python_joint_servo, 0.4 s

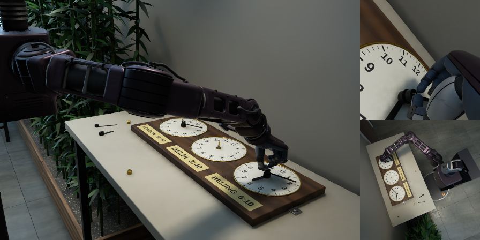R joints 99 72 -119 81 76 -33 17, 543 -462 47, 4 -15 -99, 100 1 4, 0, tips 15 30 90, 15 47 91, 5 36 62, -8 34 55, -18 33 50. Torso joints 640. Base. Camera -82 -966 474, 52 77 -36, 84 -55 3
arm.servo_j([1.732, 1.259, -2.079, 1.409, 1.329, -0.579, 0.289])
arm.gripper.move(0.000)
arm.move_thumb(0.015, 0.030, 0.090)
arm.move_index(0.015, 0.047, 0.091)
arm.move_middle(0.005, 0.036, 0.062)
arm.move_ring(-0.008, 0.034, 0.055)
arm.move_little(-0.018, 0.033, 0.050)
torso.move(0.640)
base.move(0.000, 0.000, 0.000)

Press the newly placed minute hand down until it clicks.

arm.servo_j([1.716, 1.255, -2.080, 1.402, 1.326, -0.562, 0.293])
arm.move_thumb(0.015, 0.031, 0.090)
arm.move_index(0.015, 0.049, 0.091)
arm.move_middle(0.005, 0.037, 0.062)
arm.move_little(-0.017, 0.033, 0.050)
